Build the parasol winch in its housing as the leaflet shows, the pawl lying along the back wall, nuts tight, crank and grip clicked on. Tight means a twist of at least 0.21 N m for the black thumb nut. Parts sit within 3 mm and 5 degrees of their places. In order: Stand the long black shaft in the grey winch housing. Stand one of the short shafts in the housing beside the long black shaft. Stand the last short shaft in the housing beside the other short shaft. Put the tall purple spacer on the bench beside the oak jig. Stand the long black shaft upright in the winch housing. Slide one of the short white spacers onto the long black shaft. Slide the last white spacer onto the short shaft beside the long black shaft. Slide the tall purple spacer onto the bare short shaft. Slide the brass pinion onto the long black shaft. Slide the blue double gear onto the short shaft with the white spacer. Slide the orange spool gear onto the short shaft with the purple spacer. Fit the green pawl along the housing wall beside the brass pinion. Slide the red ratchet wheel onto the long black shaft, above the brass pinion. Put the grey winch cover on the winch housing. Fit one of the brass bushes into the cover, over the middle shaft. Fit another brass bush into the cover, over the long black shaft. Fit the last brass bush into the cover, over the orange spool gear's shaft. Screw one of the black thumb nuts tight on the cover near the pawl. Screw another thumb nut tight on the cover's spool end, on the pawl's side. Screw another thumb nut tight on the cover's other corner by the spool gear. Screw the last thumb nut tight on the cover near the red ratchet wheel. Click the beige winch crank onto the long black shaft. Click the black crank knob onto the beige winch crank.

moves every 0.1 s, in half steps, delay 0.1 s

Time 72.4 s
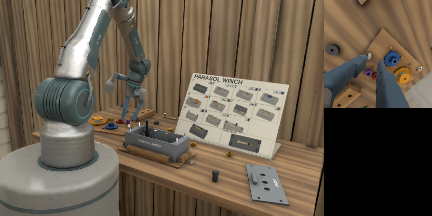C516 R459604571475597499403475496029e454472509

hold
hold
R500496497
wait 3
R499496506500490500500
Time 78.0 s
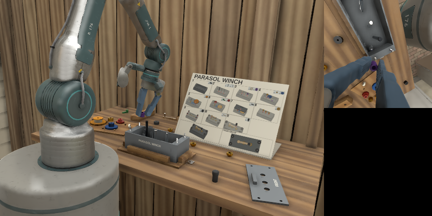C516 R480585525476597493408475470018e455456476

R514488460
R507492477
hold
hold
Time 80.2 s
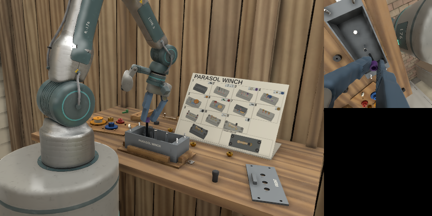C516 R486587511475597493408474472018e455455470

R499516498
R496514498
hold
hold
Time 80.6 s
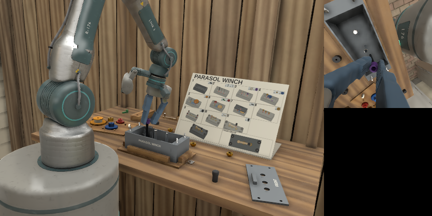C516 R486589512476597493407475472018e456455471

hold
R497494497
R496482498
R495470507
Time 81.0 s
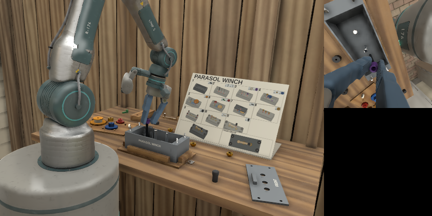C516 R486588512476597493407475472018e456455471

R493468516
R491478520
R492488519
R496494511
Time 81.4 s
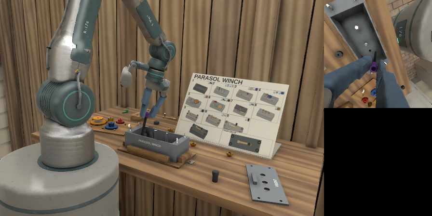C516 R484583515476597492408474472018e453454470

hold
hold
hold
hold
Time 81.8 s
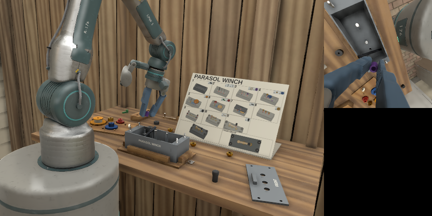C516 R484583516475597492408474472018e453454470

hold
hold
hold
R502502512500506500500
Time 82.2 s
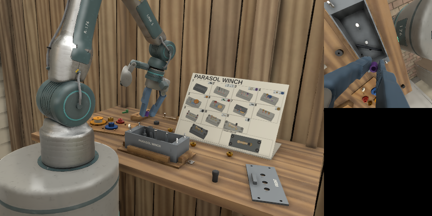C516 R484583516475597492408474472018e453454470

R507508528502514499500
R512518547502524496500
R516526561503530495500
R514538568503534495500
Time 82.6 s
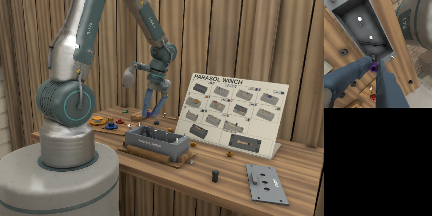C516 R486586524476597496404476484018e456456474

R512548570504534492500
R507562566504532492500
R505572563503532495500
R502574557503530495500
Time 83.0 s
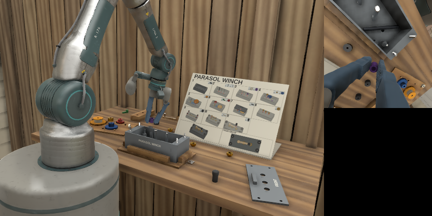C516 R488598538481598502402481508018e462461486

R502570550503524495500
R499560531502516496500
R498548514
R498532501502502499500
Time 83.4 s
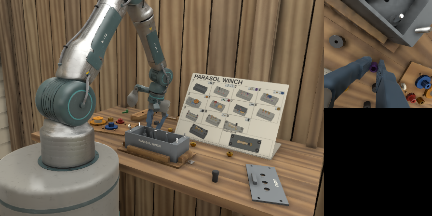C516 R489613548484599505404483523018e468470499

R500518497
R500506497
hold
hold
R499498498500500500510
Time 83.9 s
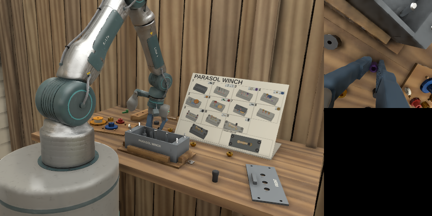C516 R489616548484599505404483523018e470472501

R499498498500500500507
hold
hold
R499498498
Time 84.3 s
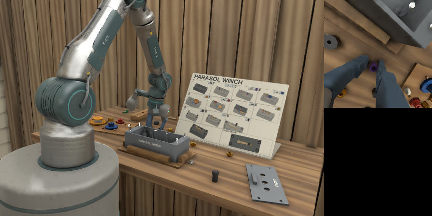C516 R489616548484599505404484523025e470472501

hold
R499496498
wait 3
R497490497498500494500
R497480497494500489500
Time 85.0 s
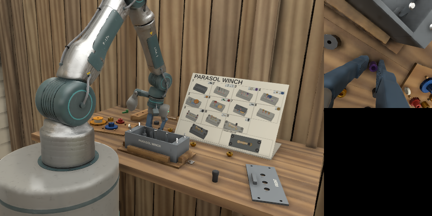C516 R489616548485599505404484523025e470472501

R497460497495500491500
R499442496499504496497
R502438483500516497500
R503446472499528498500
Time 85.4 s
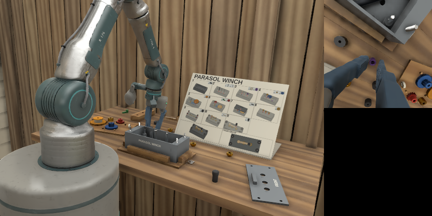C516 R488607547490599503404490526025e464468497

R504460466499534498500
R504472466497536497500
R502478465497536497500
R501478463497536497500
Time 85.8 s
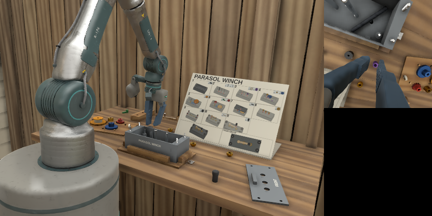C516 R489599540493600504414492550022e460462488

R500478462497536497500
R499480460497536497500
R496480460496536498500
R493482457497536500500
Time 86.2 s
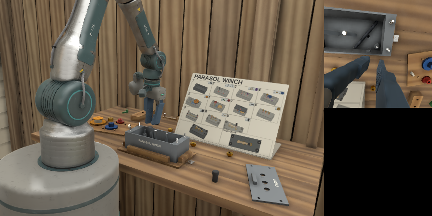C516 R489595532497600504430495571022e456458481

R492484455499536498500
R491488451497536497500
R492500445496534498500
R492514445497528500500
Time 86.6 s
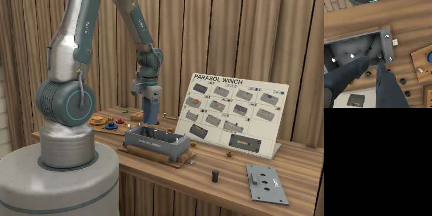C516 R488592522499600503452497588022e452455473

R493520457497516500500
R496518473
hold
R499502496
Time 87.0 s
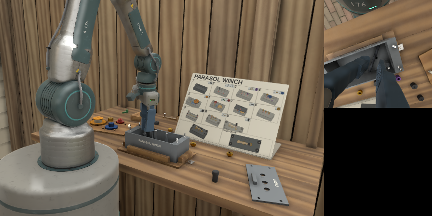C516 R487597515499600502462498592022e452454471

hold
hold
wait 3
R503496500503510500506
R504496502503518500500
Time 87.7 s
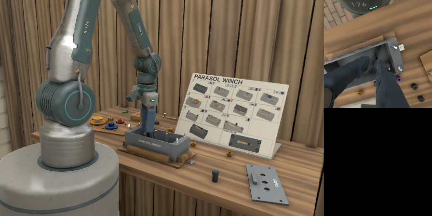C516 R487597515499600501461498592022e452454471

R507494502503526500500
R508494504504532502500
R508494504506534501500
R508494504506532501500
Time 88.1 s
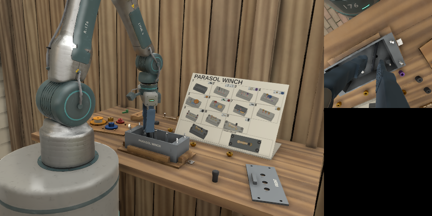C516 R489596515499600504479496598028e452454471

R508494504506532501500
R509496505506532501500
R507508502504524499500
R503524500502514499500
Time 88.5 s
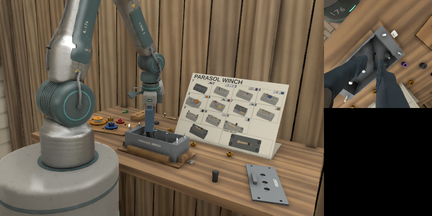C516 R491595517500600508504492600028e453454470

R500538500
R500546500500502500500
R499540498
R499532498
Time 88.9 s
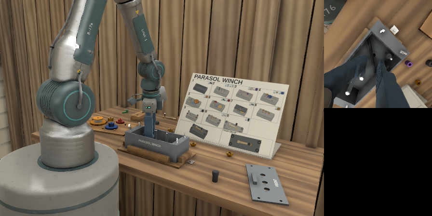C516 R491603517501600509510491599028e458457476

R497520497
R497514497
hold
hold
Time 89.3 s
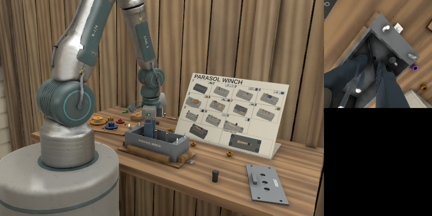C516 R491609517501600509510491599028e462459480

hold
R500498500500506500500
R502498499500514500500
R502498499500520500500
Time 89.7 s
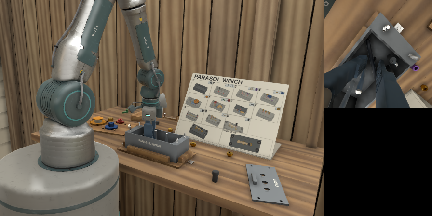C516 R491609517501600509512491599028e462459480

R503498497500522500500
R503498497500522500500
R503498497500522500500
R503498497502522499500
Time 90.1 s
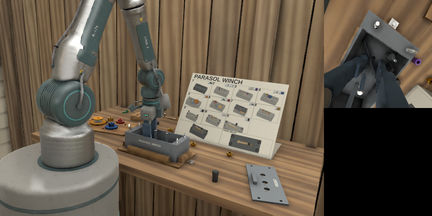C516 R492609517502600508528491596028e462459480

R503498497502522499500
R502500496500522500500
R502500496500522500500
R503498497500522500500
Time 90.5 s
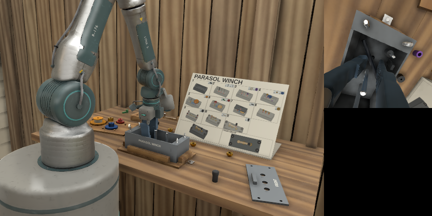C516 R493609516504600508543491590028e462459480

R503498497500522500500
R503498497500522500500
R502498496500520500500
R502498496500518500500
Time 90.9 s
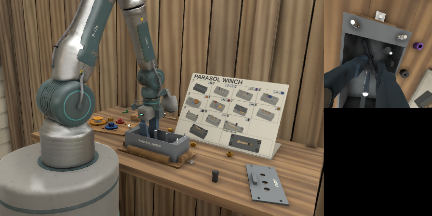C516 R494609516505600507558491581028e462459480

R502498496499516498500
hold
hold
hold
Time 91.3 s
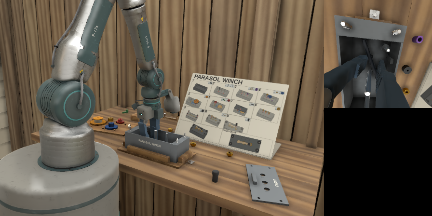C516 R494609516506600506566491575028e462459480

R499492498502494499500
R499484498502490499500
R499464498500492500500
R499446498
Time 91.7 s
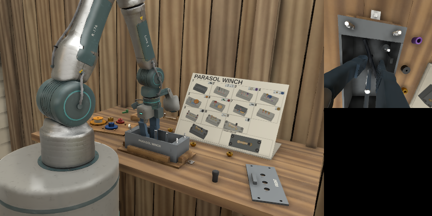C516 R494608516506600507563491577028e461458479

R499434498
R499432498500504500492
R503444497498518501500
R508464494500534503500
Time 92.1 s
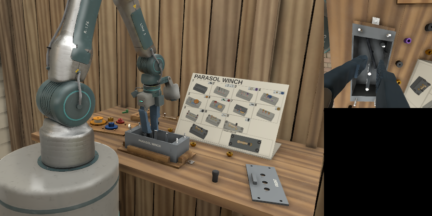C516 R494595515506600507563491577028e452454469

R514486492498554504500
R518498491498572504500
R518502491498578504500
R517502489498578504500
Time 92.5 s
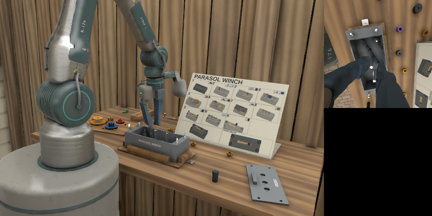C516 R497591514505600504588493548020e451453467

R517502489498578504500
R517502489499578506500
R517502489501578504500
R517502492501572504500
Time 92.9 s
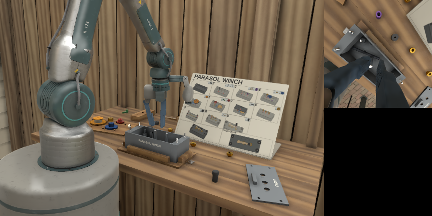C516 R501591512502600500600498491020e455454469

R512502493500556503500
R508500494500536503500
R503498497500518500500
hold
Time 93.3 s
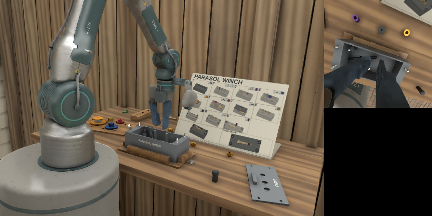C516 R504592511500600500587500450020e458455470

hold
hold
hold
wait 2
R497508500500498500486
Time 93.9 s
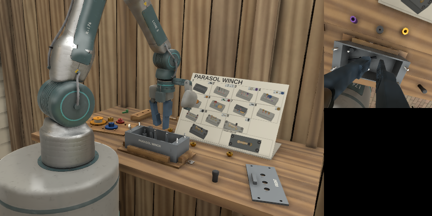C516 R504592511500600500585500448020e458455470

R496520501
R498534501
R500542500
R499544498
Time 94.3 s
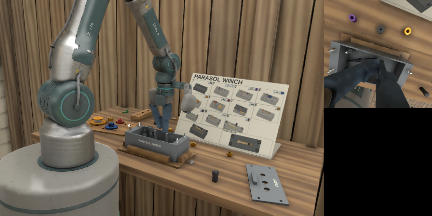C516 R504597511500600500586500449002e461457473

R497542497
R496534498
R497526500
R500516500
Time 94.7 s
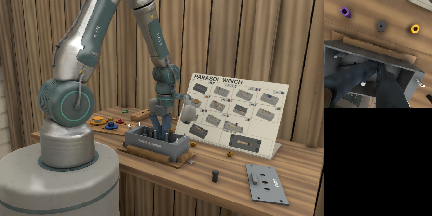C516 R504606511500600499586500449002e467460478

R499512498
hold
hold
hold
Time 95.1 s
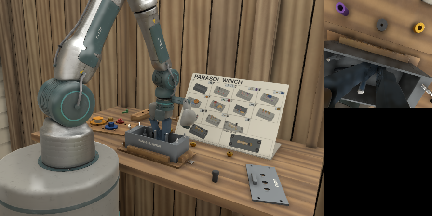C516 R504609511500600500586500449002e469462480

hold
R497498500
R494498502
R493498503
R493498503
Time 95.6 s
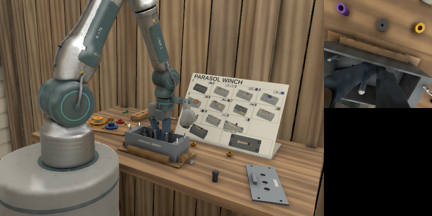C516 R504609512500600500586500449002e469462480

hold
hold
hold
R497498500
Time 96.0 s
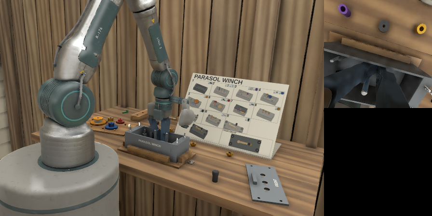C516 R503609512500600500586500449002e468461481

R496498501
hold
hold
hold
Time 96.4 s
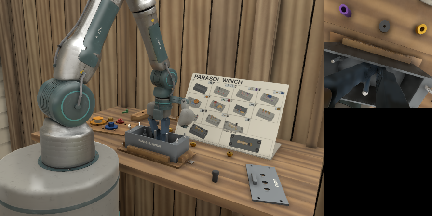C516 R503609512500600500586500449002e468461481

R496498498
R494498499
R496498501
R496498501
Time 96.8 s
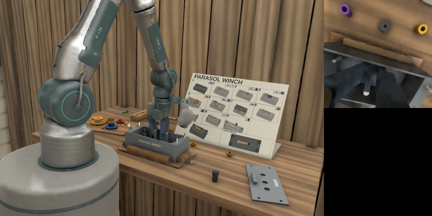C516 R502609512500600500586500449002e468461481

R496498501
R496498501
R496498501
R496498501
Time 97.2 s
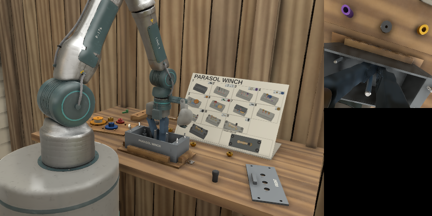C516 R502609513500600500586500449002e468461481

R496498501
R496498501
R494498499
R494498499
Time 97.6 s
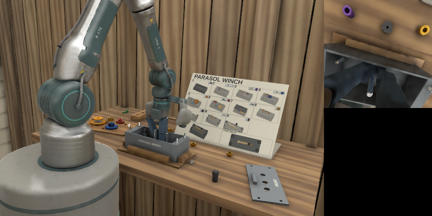C516 R501609513500600500586500449002e467461481

R496498501
hold
R497498500
hold
hold
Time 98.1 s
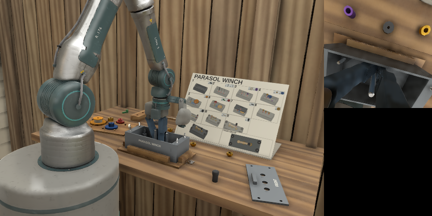C516 R500609514500600500586500449002e467461481

R500490497
R503478495
R505458496
R502442499
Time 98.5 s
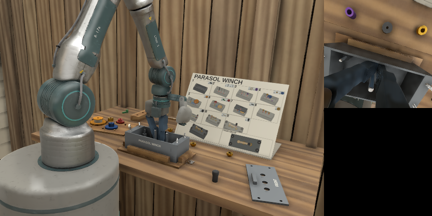C516 R501606513500600500586500449002e466460480

R499432498
R499434498500498500524
R497452500500486500500
R493472501499472498500
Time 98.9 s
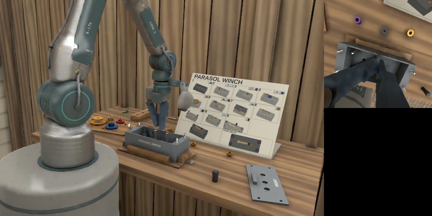C516 R501593513500600500587500450002e457455472

R490488503499450498500
R487496503499432496500
R486498501499424496500
R484498503499422496500
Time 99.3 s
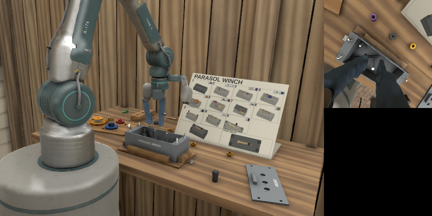C516 R499591514503600500599497489026e454454469

R485498504501422494500
R485500504502422496500
R485500504502424496500
R485498504502424496500
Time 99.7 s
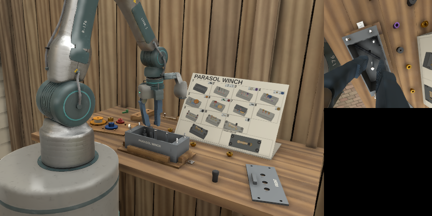C516 R496591515505600502588494546026e451453468

R484498505503422497500
R484498505504424499500
R485502504504430499500
R488506502503440497500
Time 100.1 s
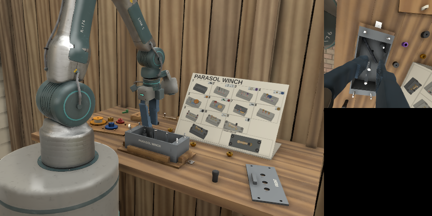C516 R493591516504600508549491587026e450453467

R492512499503462497500
R494518499503484500500
R497512500
R500502500500500500500
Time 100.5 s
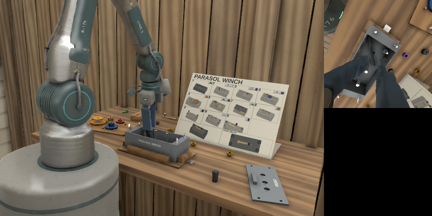C516 R491594516503599510527489596026e451453468

hold
hold
hold
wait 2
R500512497
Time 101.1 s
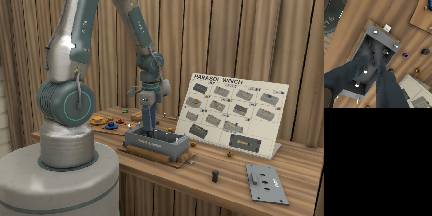C516 R492594517503599510527489596026e451454468

R499526496500502500500
R500538497
R499544498
R497544497
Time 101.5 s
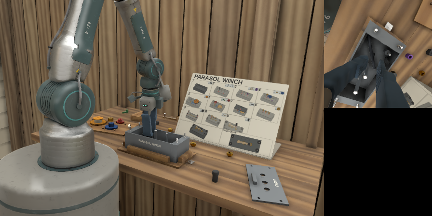C516 R492601516503599510528490595026e455455472

R497538497
R499526498
R500514500
R500506500500506500500
